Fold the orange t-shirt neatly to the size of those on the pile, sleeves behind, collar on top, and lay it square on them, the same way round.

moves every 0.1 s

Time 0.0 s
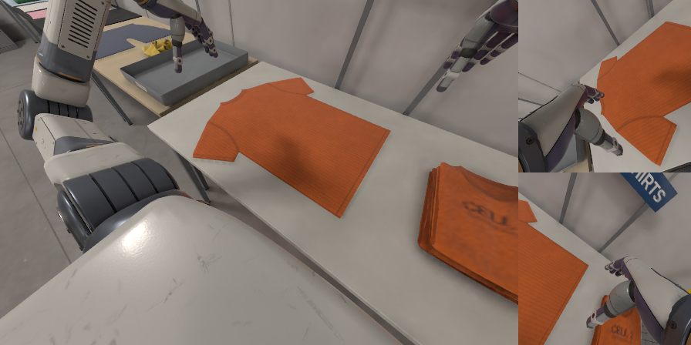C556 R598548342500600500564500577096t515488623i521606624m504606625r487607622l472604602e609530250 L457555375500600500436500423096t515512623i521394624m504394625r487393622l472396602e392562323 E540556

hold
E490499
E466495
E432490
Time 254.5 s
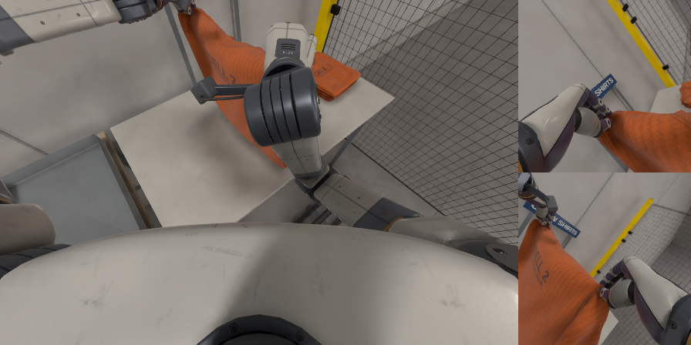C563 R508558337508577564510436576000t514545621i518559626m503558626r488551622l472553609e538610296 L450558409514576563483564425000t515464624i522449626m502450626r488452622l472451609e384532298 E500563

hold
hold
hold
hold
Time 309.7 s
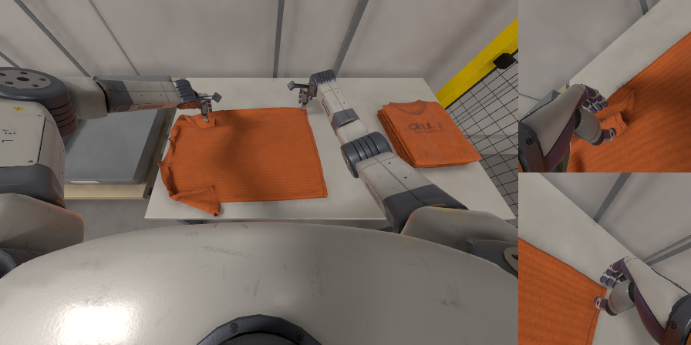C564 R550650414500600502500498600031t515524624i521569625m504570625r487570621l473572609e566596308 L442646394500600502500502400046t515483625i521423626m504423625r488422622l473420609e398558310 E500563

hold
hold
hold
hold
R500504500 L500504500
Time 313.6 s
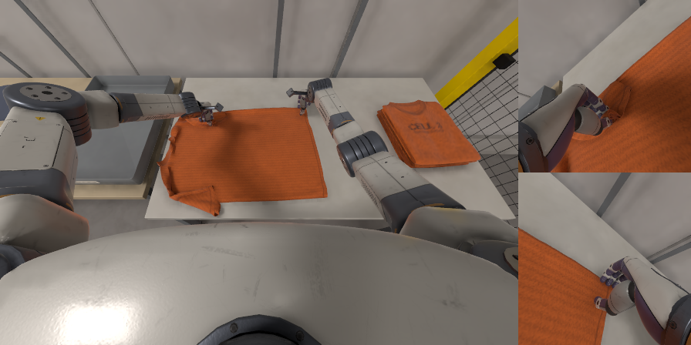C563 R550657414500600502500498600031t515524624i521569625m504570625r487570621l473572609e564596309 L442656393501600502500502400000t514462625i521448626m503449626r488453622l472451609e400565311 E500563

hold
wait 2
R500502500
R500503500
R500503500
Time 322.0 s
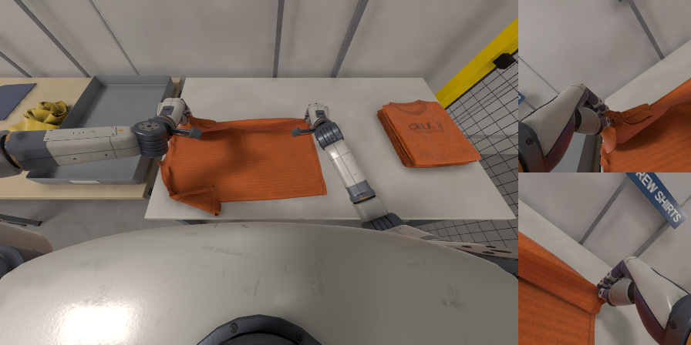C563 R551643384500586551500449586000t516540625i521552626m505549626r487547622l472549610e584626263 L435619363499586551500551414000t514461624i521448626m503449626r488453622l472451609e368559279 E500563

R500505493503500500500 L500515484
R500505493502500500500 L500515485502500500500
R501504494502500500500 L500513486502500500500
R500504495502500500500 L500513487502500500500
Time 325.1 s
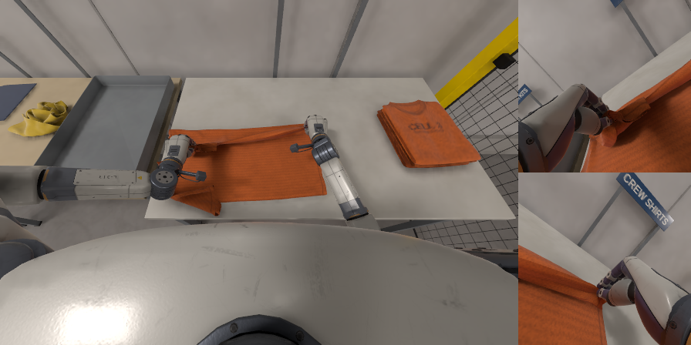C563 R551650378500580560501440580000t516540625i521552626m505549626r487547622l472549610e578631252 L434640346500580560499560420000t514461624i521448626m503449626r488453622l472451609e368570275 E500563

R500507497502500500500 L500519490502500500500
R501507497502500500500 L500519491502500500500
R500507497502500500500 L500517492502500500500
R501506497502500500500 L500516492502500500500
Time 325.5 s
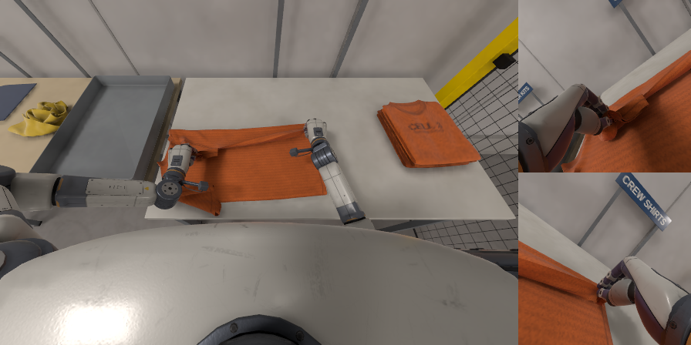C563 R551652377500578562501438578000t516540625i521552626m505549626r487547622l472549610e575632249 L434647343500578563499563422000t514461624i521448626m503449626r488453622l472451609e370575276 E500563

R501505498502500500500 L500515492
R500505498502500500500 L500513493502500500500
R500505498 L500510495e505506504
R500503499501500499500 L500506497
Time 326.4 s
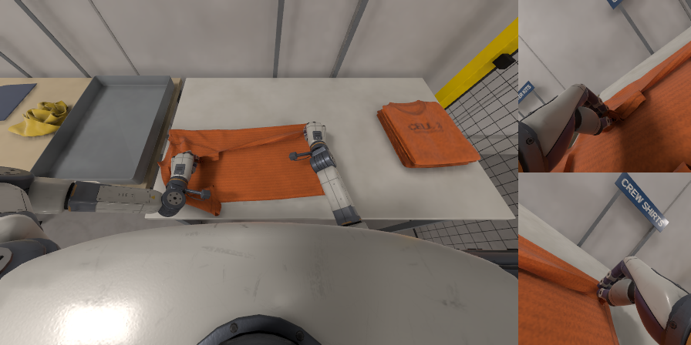C563 R551655376501576565500435576000t516540625i521552626m505549626r487547622l472549610e572633247 L435653340501576564499564424000t514461624i521448626m503449626r488453622l472451609e372579277 E500563

R501497503500500501500 L500495504
R501496504 L499493506
R501496505 L499492507
R501496505 L499492508
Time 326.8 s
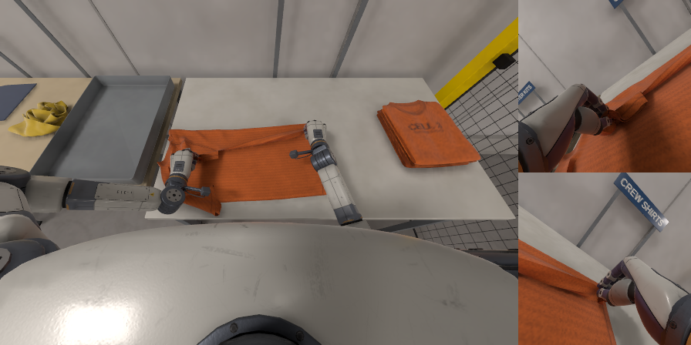C563 R552653378500576564501436576000t516540625i521552626m505549626r487547622l472549610e573633248 L434651342500577564500564423000t514461624i521448626m503449626r488453622l472451609e371578277 E500563

R501496506 L500493508
R500497506 L500496509
R500499506 L500498509
R500502506 L499502509
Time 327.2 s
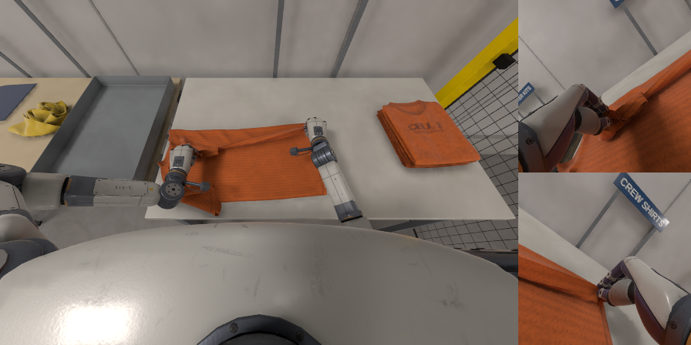C563 R552652380500576564501436576000t516540625i521552626m505549626r487547622l472549610e574632251 L434649345500577564500564423000t514461624i521448626m503449626r488453622l472451609e371577277 E500563

R501503505 L499505508
R501504505 L499507508
R501504504 L500508507
R500504504 L500508506
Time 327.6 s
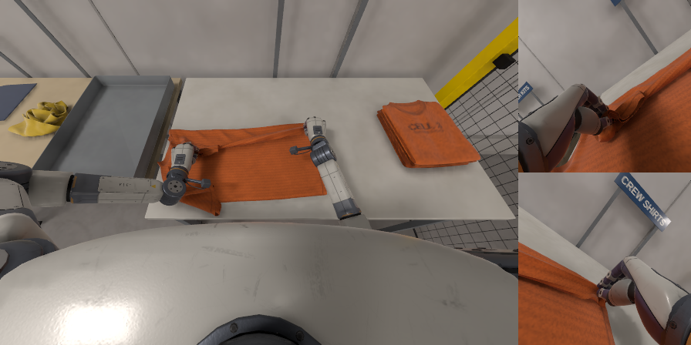C563 R552654382500576565501435576000t516540625i521552626m505549626r487547622l472549610e573632252 L434651348500576564500564424000t514461624i521448626m503449626r488453622l472451609e373578279 E500563

R500504503 L500507505
R500502502
hold
hold
hold
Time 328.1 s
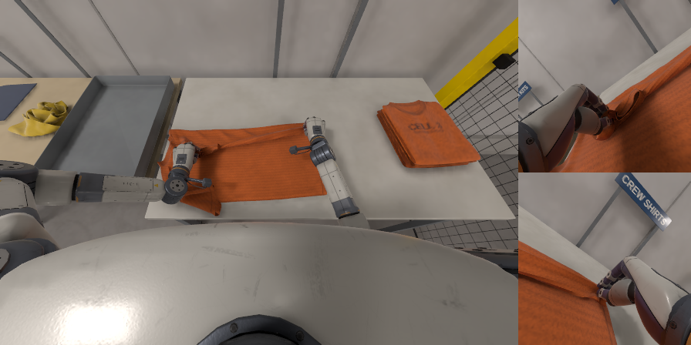C563 R552654383500576565501435576000t516540625i521552626m505549626r487547622l472549610e572632253 L434653350500576564500564424000t514461624i521448626m503449626r488453622l472451609e373579280 E500563

hold
R500499501499500499500 L500495505499500500500
R500496503498499499500 L500489510498500500500e498489504
R500494505498499500500 L500483514497500500500
R501493506497500500500 L501481515497500501500
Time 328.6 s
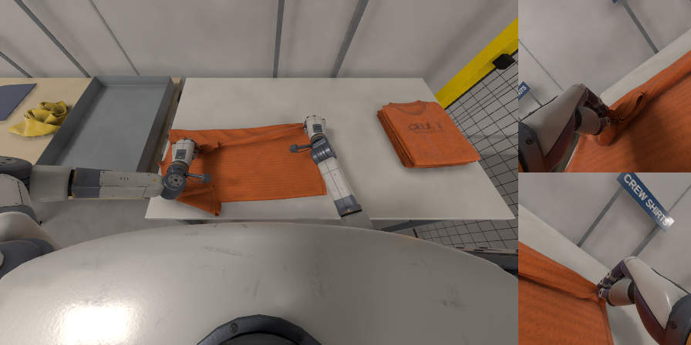C563 R552653384500578563500437578000t516540625i521552626m505549626r487547622l472549610e575631255 L434650353500578563500563422000t514461624i521448626m503449626r488453622l472451609e373576281 E500563

R500492506497500500500 L501478518497500500500
R500491506497500500500e513494512 L501477519497500500500
R500491507497500500500 L500473523497500500500
R500491508496500500500 L500472525496500500500
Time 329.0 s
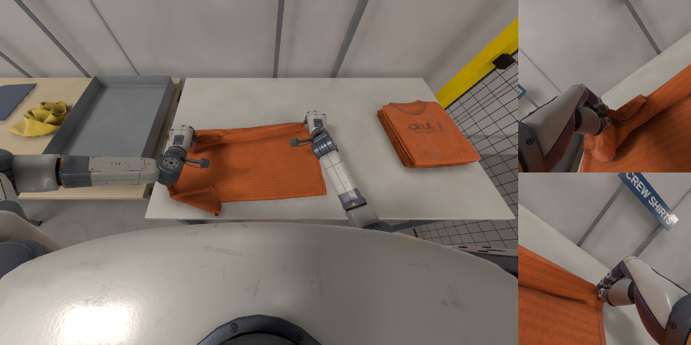C563 R552650386500580560500440580000t516540625i521552626m505549626r487547622l472549610e579629260 L434640360500581559500559419000t514461624i521448626m503449626r488453622l472451609e372570282 E500563

R500490509495500500500 L500471528496500500500e500480508
R499490510495500500500 L501471530495500500500e502478511
R500491512495500500500 L501471532495500500500e505480513
R500492513494500500500 L500473533494500500500e506481513
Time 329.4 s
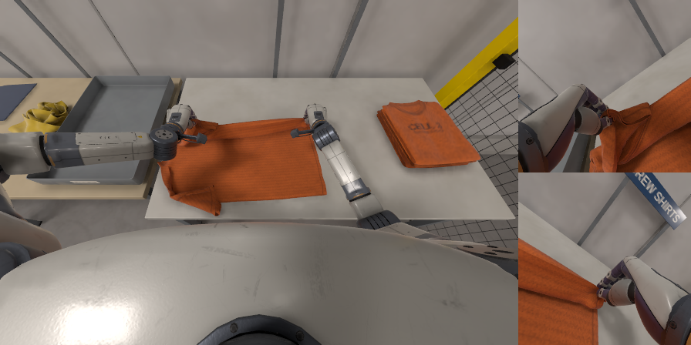C563 R552647390500584554500446584000t516540625i521552626m505549626r487547622l472549610e582626266 L434629372500584554500554416000t514461624i521448626m503449626r488453622l472451609e372563285 E500563

R500493513494500500500 L500477533494500500500e508481515
R499494513494500500500 L501480534495500500500
R500497514495500500500 L500487533495500500500
R500498514495500500500 L500493531495500500500
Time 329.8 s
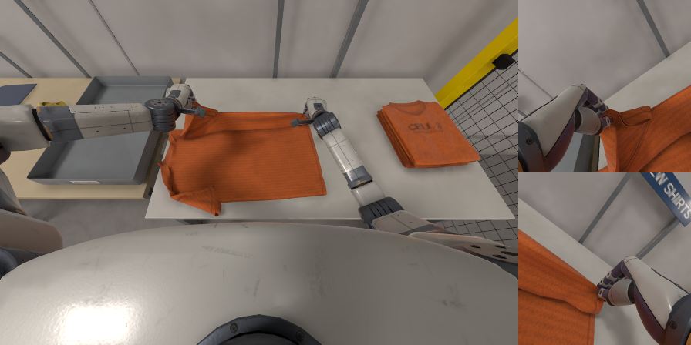C563 R552645395500588547500453588000t516540625i521552626m505549626r487547622l472549610e583622274 L435621386500588547500547412000t514461624i521448626m503449626r488453622l472451609e376556292 E500563

R499500513495500500500 L500499528495500500500
R500501513495500500500 L500503525496500500500
R500502512496500500500 L499506522496500500500e514495515
R500502509497500500500 L500506517497500500500
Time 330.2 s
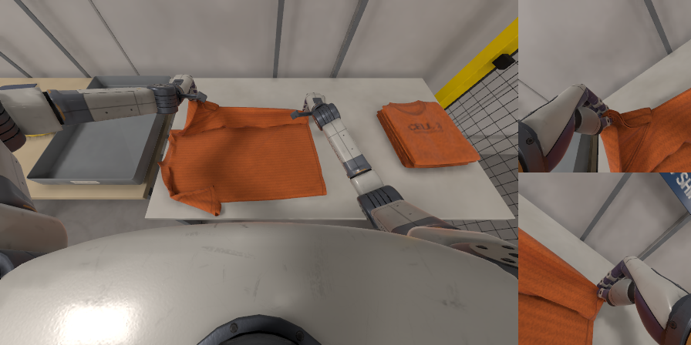C563 R552645400500591541500459591000t516540625i521552626m505549626r487547622l472549610e582618281 L435622396500591541500541409000t514461624i521448626m503449626r488453622l472451609e382554298 E500563

R500500502 L500501505
R500498496501500500500 L500497492501500500500
R500497491503500500500 L499493484503499500500
R500497490504500500500 L500493480504500500500
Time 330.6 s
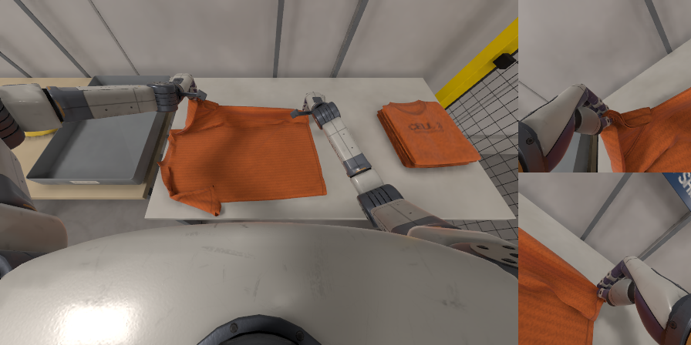C563 R552645400500591541500459591000t516540625i521552626m505549626r487547622l472549610e582618281 L435621395500591541500541409000t514461624i521448626m503449626r488453622l472451609e381554298 E500563

R500498490505500500500 L500493478505500501500
R500499490505500500500 L500495477505500500500
R500499489505500500500 L500497476505500500500e488501486
R501499489504500500500e505505486 L500500474504500500500e489502486
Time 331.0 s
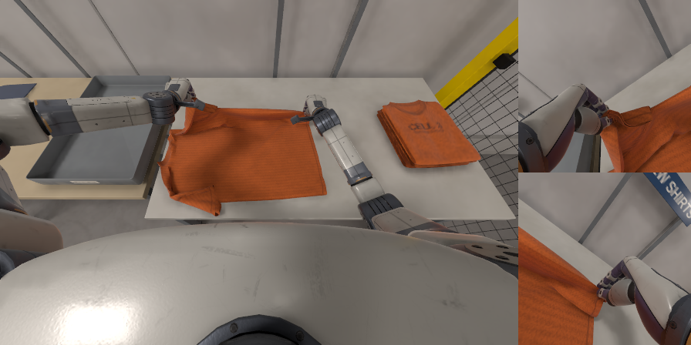C563 R552643396500588547500453588000t516540625i521552626m505549626r487547622l472549610e583621275 L435619386500588547500547412000t514461624i521448626m503449626r488453622l472451609e376555291 E500563

R501502488504500500500 L500503471504500500500e489505485
R501503489505500500500 L500507471504500500500
R500505489505500500500 L500512470504500500500
R500505490504500500500 L500514471504500500500
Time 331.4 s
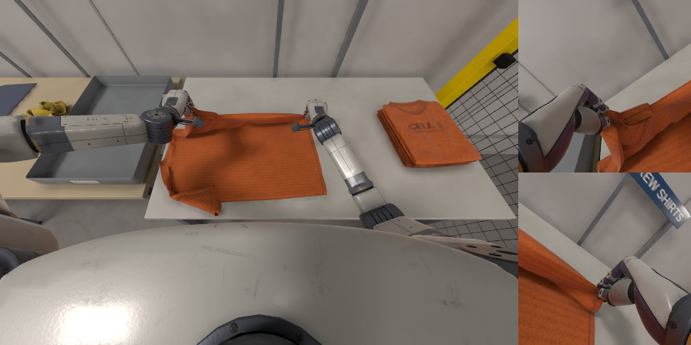C563 R552644391500585553500447585000t516540625i521552626m505549626r487547622l472549610e583624269 L435621374500585552500552415000t514461624i521448626m503449626r488453622l472451609e372558285 E500563

R500506490504500500500 L499518471504500500500
R500507490504500500500 L500520472504500500500
R500508490504500500500 L500522474504500500500e497512492
R500508491503500500500 L500523476503500500500e500512495
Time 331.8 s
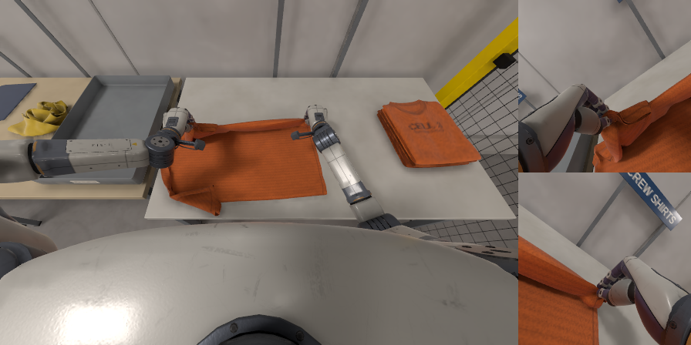C563 R552647387500582557500443582000t516540625i521552626m505549626r487547622l472549610e582627263 L435628363500582557500557418000t514461624i521447626m502449626r488453622l472451609e370564281 E500563

R500508492503500500500 L500524478503500500500e501512497
R500508492 L500525480
R500508493502500499500 L500524483502500500500
R500508493503500500500 L500525485502500500500
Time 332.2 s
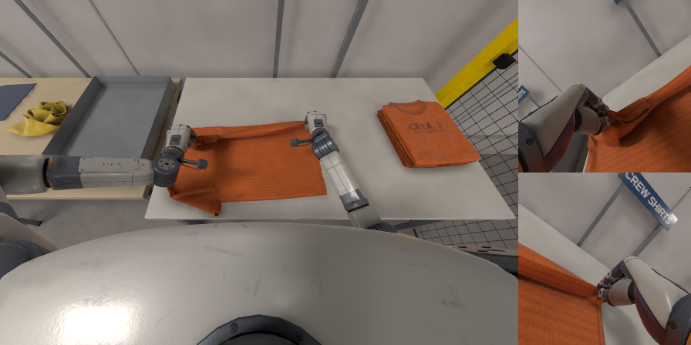C563 R552650384500580560500440580000t516540625i521552626m505549626r487547622l472549610e579629258 L434638355500580560500560420000t514460624i521447626m502449626r488453622l472451609e370569279 E500563

R501508494503500500500 L500523488502500500500
R501507495502500500500 L500522489502500500500
R500507496502500500500 L500521490502500501500
R500507496502500500500 L500520491502500500500
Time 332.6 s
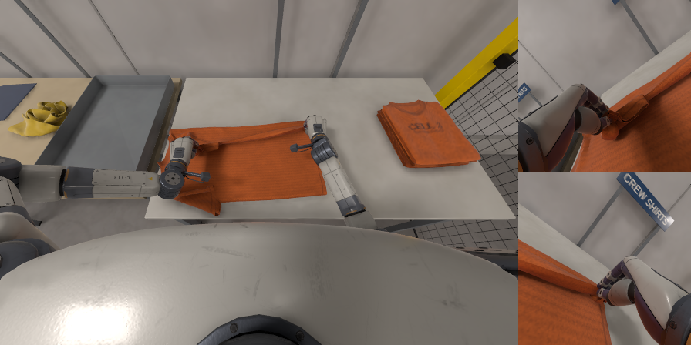C563 R552653382500578563500437578000t516540625i521552626m505549626r487547622l472549610e576631254 L435647350500578563500563422000t514460624i521447626m502449626r488453622l472451609e372575279 E500563

R500506497502500500500 L499517493502500500500e506510503
R501504497 L500514495e505507504
L501509497
hold
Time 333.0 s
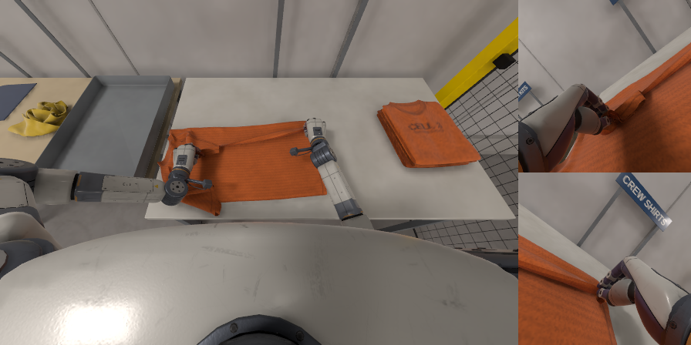C563 R552655381500577564500436577000t516540625i521552626m505549626r487547622l472549610e575632252 L435653348500577564500564423000t514460624i521447626m502449626r488453622l472451609e374579280 E500563

hold
hold
R500500502494500500500t503533483i498482492m499491494r500502500l500502500 L499500502493500500500t505470485i498520491m502508495r499498500l500498500
R500500503486500500500t501515493i499497498m499502498r499510501l499508501 L499500503486500500500t503488494i499504497m501497498r499493500l499491501
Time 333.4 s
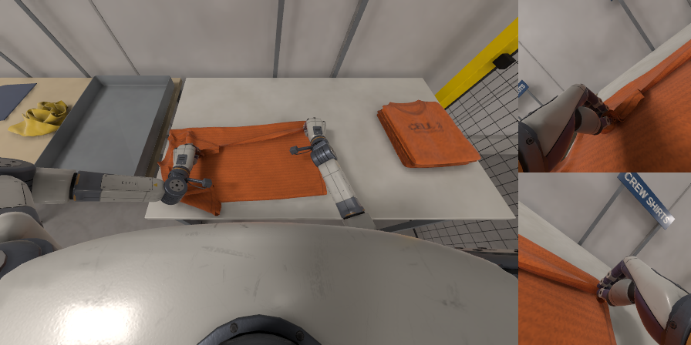C563 R552654381500580560500440580000t516540625i521553626m503549626r487548622l472550610e576631253 L434653348500580559500559420000t514460624i521447626m503448626r487452622l472450609e374578280 E500563

R501499503482500500500t500493499i500511500m500516500r499515501l499521501 L500499503482500500500t501510499i500488499m501486500r499483501l499479501
R501500502481500500500t499484500i500515500m500519500r500517500l500522500 L501499502481500500500t501519500i500483499m501481500r500481500l500479500
R500500502481500500500t499480501i500517500m501517500r501511499l501514499 L500499502481500500500t501521501i500483499m501483500r501487500l502489499e498479507
R499499503480500500500t499488501i500510499m500508500r501508499 L499499503481500500500t500513501i500490500m501491500r501492499l501493499
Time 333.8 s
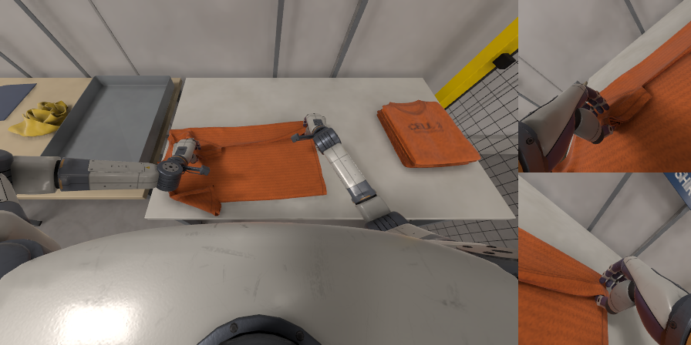C563 R552655381500593537500463593029t515525625i521569626m504569625r487566622l472572610e586625264 L434654348500593537500537407033t515477624i521430625m504429625r487433622l472430610e371571281 E500563

R499499503480500500500t500496500i500503499r500505500e509482531 L500500503481500500500t500504501i500497500m500498500r500494500
R500500503481500500500i500499499l501500499 L500500503481500500500t500499500l500497500
R501500503481500500500t500501500 L500500503481500500500
R500500503481499500500i500499500 L500500503481500500500t500499500
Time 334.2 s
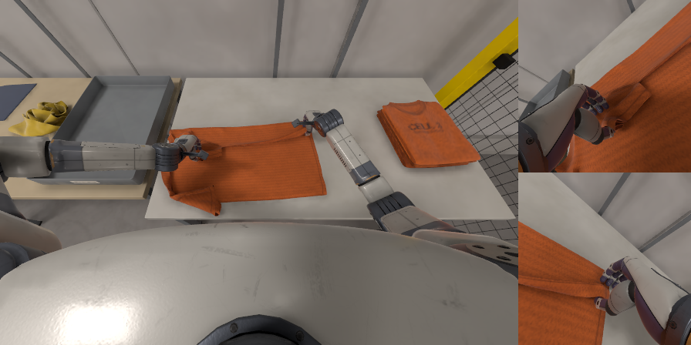C563 R552656381500599511501489599031t515524625i521570625m504570625r487570622l473572609e588619276 L434654349500599511500511401034t515478624i521428625m504428625r487428622l472426609e372563285 E500563

R500500503481499500500 L500501503480500500500
R500500503482500500500 L500501503482499500500
R500500498488500500500 L502501498488500500500e504493507
R499500492494500500500 L502500492494500500500
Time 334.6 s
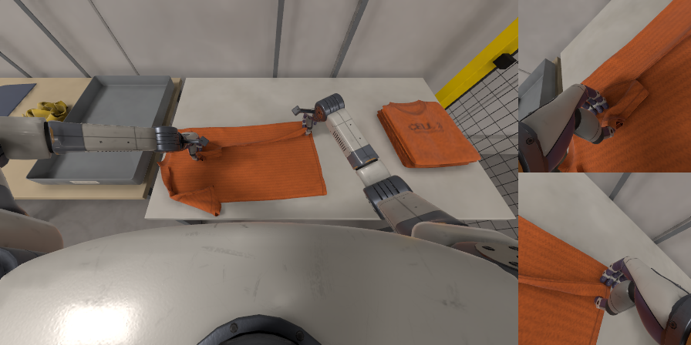C564 R552656380500599490500510599030t515524625i521569625m504570625r487570622l473572609e585613285 L435655347500600490500490400034t515478624i521428625m504428625r487428622l472426609e376558290 E500563

R500500487 L502500487497500500500
R500499486498500500500 L502500486498500500500
R501500485 L503501485498500500500
R500501484498500500500 L503502485498500500500
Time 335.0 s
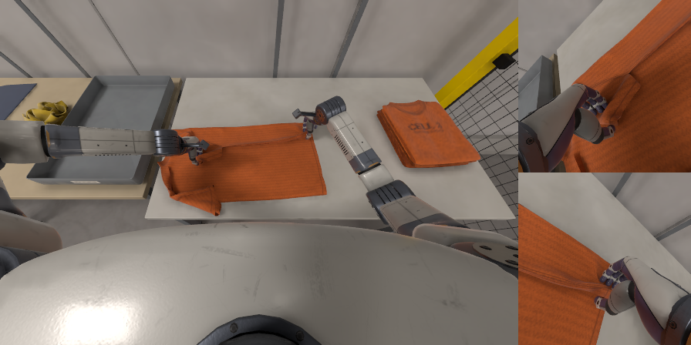C563 R552656375500599488500512599030t515524625i521569625m504570625r487570622l473572609e587615283 L436655342500599487500487401034t515478624i521428625m504428625r487428622l472426609e375558289 E500563

R500502482498500500500 L504501483498500500500
R500501481498500500500 L504501481
R500501479 L504501479499500500500
R500500479 L504501479
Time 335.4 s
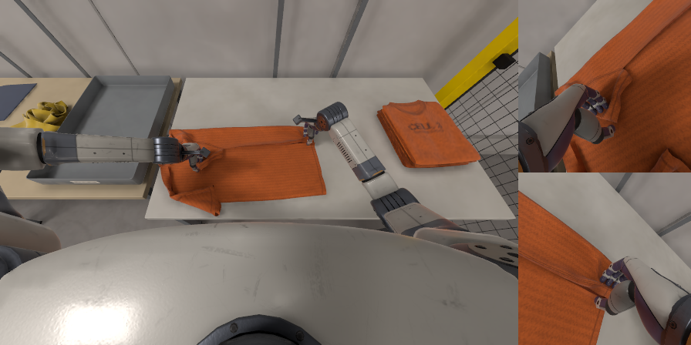C563 R552656367500599486500514599030t515524625i521569625m504570625r487570622l473572609e590617278 L437655334500599486500486401035t515478624i521428625m504428625r487428622l472426609e373560287 E500563

R500499478 L504499479
R500498477 L505497481
R501496477501500500500 L505495482501500500500
R501494477503500500500 L505493484502500500500
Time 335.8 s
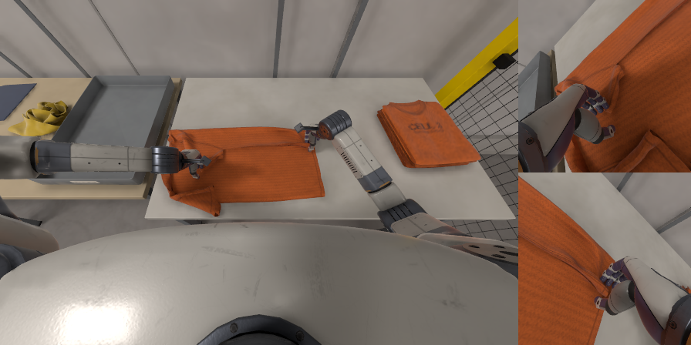C564 R552655358500599487500513599030t515524625i521569625m504570625r487570622l473572609e594618270 L439654327500599487500487401035t515478624i521428625m504428625r487428622l472426609e371561284 E500563

R501492477503500500500 L505491487503500500500
R501490477503500500500e514499482 L505489490504500500500
R501489478503500500500e514498483 L504488492503500500500
R501489479503500500500 L505488494503500500500
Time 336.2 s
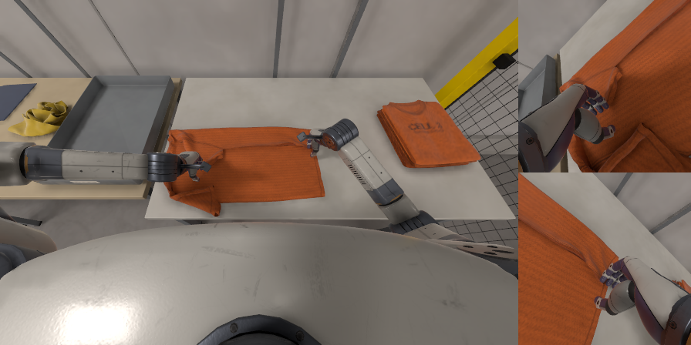C563 R553651349500600492500508600030t515524625i521569625m504570625r487570622l473572609e599618263 L441649323500600491500491400035t515478624i521428625m504428625r487428622l472426609e369561281 E500563

R501489480503500500500 L505488495503500500500
R501489480503500500500 L504488495504500500500e498496498
R501490481503500500500 L503489496504500500500
R501490482503500500500 L504490496503500500500
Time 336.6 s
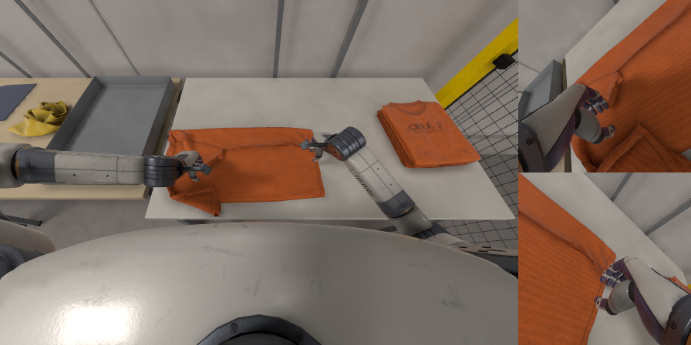C563 R553646341500600497500503600030t515524625i521569625m504570625r487570622l473572609e603618256 L443645321500600497500497400035t515478624i521428625m504428625r487428622l472426609e369560280 E500563

R500491483503500500500 L504491497503500500500
R501492485503500500500 L503492497503500500500
R501492486 L502492498503500500500
R501492487502500500500 L502493498502500500500
